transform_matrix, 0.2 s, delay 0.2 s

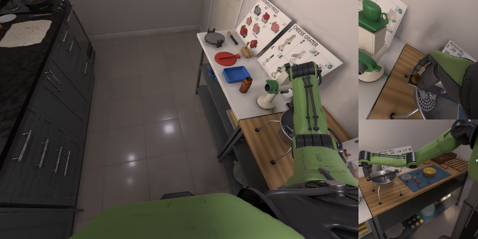R 497 -595 1075, 0 0 -100, -7 -100 0, 1, tips 1 35 124, 29 58 125, 7 45 69, -11 42 62. Base. Camera 118 -7 1633, 52 -5 -85, -10 -99 0
matrix: 0.997 -0.071 -0.003 0.497 -0.071 -0.997 0.000 -0.595 -0.003 0.001 -1.000 1.075; gripper: 0.001; thumb: 0.001 0.035 0.124; index: 0.029 0.058 0.125; middle: 0.007 0.045 0.069; ring: -0.011 0.042 0.062
base: 0.000 0.000 0.000

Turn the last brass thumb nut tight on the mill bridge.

matrix: 0.997 -0.071 -0.002 0.497 -0.071 -0.997 0.000 -0.595 -0.002 0.000 -1.000 1.075; gripper: 0.000; thumb: 0.012 0.039 0.124; index: 0.022 0.053 0.123; middle: 0.007 0.045 0.068
